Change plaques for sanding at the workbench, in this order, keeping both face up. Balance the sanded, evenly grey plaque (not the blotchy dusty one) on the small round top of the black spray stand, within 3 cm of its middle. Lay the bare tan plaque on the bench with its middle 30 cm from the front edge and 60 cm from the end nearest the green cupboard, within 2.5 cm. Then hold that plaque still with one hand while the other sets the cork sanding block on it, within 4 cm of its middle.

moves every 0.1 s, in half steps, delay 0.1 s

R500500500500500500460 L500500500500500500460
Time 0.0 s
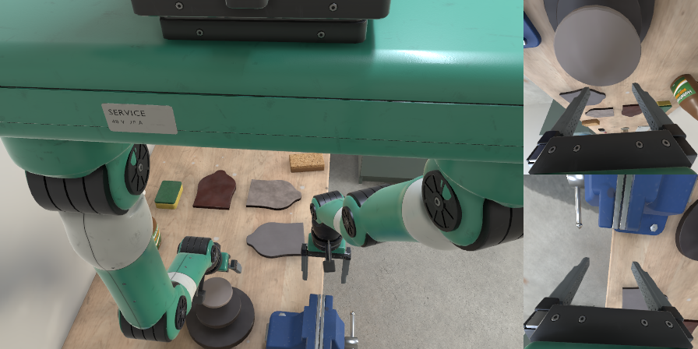C543 R525746418500600500401500514080e537642376 L462745427507588547401500514080e451658347

R506504501504490497460 L504500501501510506460
R519510505507474495460 L510498500505528517460
R532516506512454490500 L518498501507548529460
R545520510517438485460 L524496500509564539460
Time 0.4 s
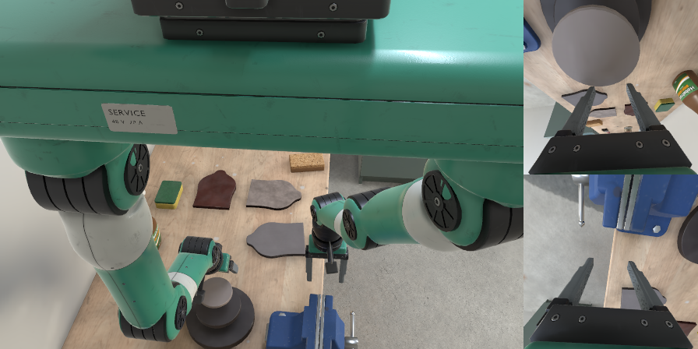C543 R527747418502600503400502504050e538643374 L463745427506587548403493524045e451658347

R549522509519428480460 L531496500512572544460
R551520511518424478464 L533494500513578546470
R550516509518422476500 L535492502513580548500
R549512509517422472500 L537492501513580548500
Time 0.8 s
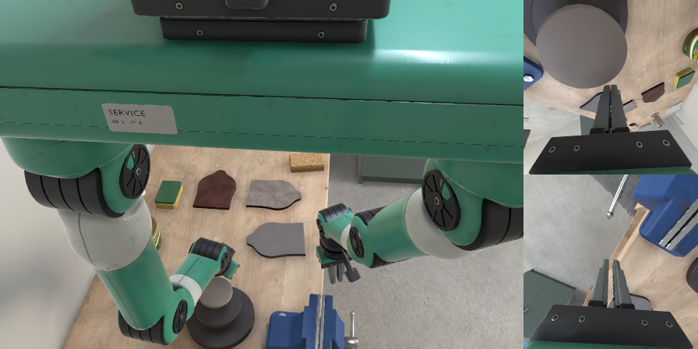C543 R534750420508599513405511472000e540646369 L467744427505586551420473554000e451658346

R548508505517420470500 L539492501515580550500
R546506506515420469500 L541490501515580550500
R543502504512422467500 L542490498517580550500
R541498503512422465500 L542488498517580550500
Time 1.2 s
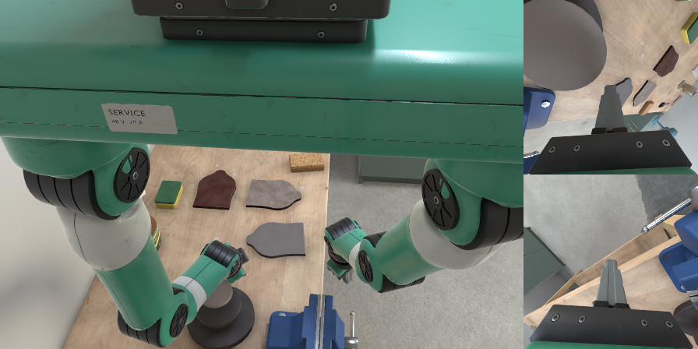C543 R541751421514596526427528437000e542651361 L473743428505583555459451577000e452658346

R539494501511424463500 L544488498517580550500
R536490497511424461500 L546488496517580550500
R536486497509424460500 L548486497519580549500
R534484496508424458500 L550486495519580549500
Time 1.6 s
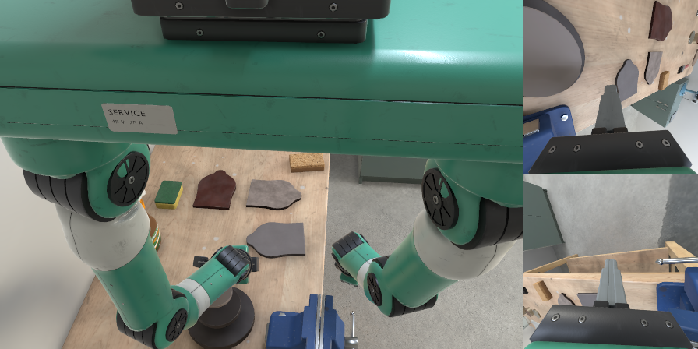C543 R547750421519590540469544415000e545655351 L481741427508579561514439578000e451658345

R531480494508426454500 L551486492522578551500
R527478493507426452500 L553486490522578551500
R525474491505426452500 L555486488524578551500
R522472490505428450500 L555484488524578551500
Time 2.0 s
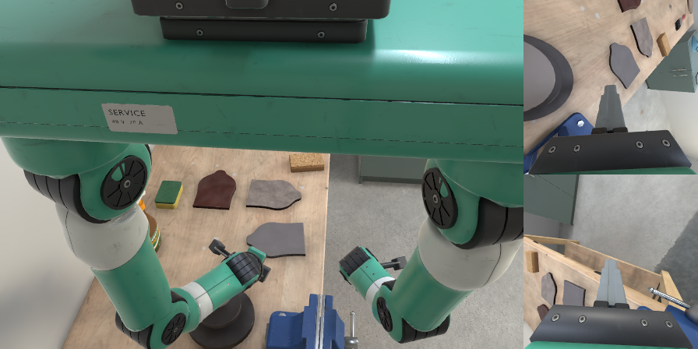C543 R552747420522583551515549414000e547657342 L489739426513575565559442556000e451658345

R522470490505428448500 L556484485526576550500
R518468488504430446500 L558484483528576550500
R516466487502430445500 L559484481530576549500
R513462483502432443500 L559484479530576549500
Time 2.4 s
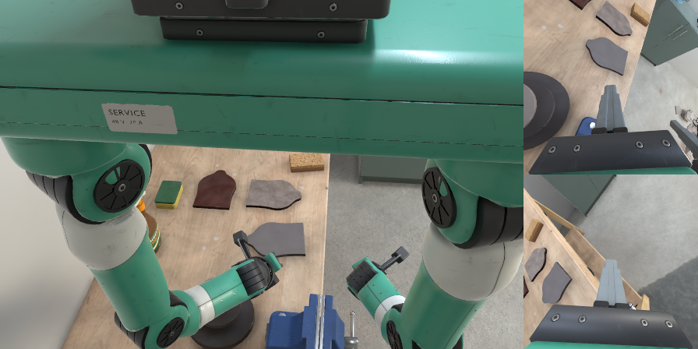C543 R555742418523576561558540429000e549658333 L498736424521571568588457518000e451658344

R513460481502434443500 L560484475530576549500
R510458480503434440500 L560484473531574549500
R509458480504438442500 L560484471533572547500
R505460481502442445500 L555486469532566543500
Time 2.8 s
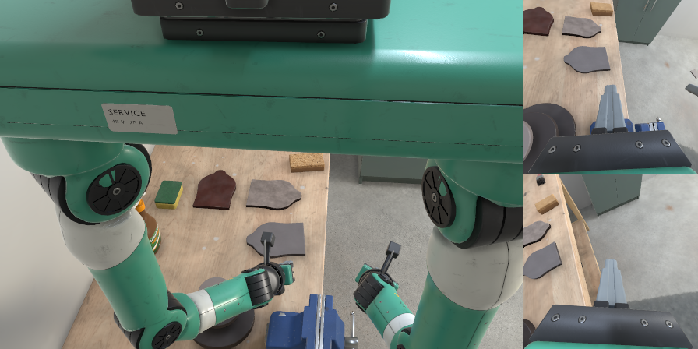C543 R557736415522568570588518455000e551658324 L507734420530566569595482476000e451658344

R503468485502456455500 L542490476525552534500
R500480490501472471500 L528494485
R501490496 L513496494
L506498497503506504500
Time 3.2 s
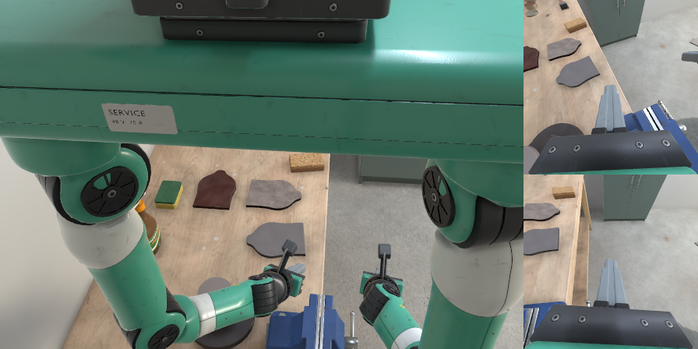C543 R557733413521564574596501473000e552657319 L512732417535564569589499455000e451658344

hold
hold
hold
B500499502
B501496506
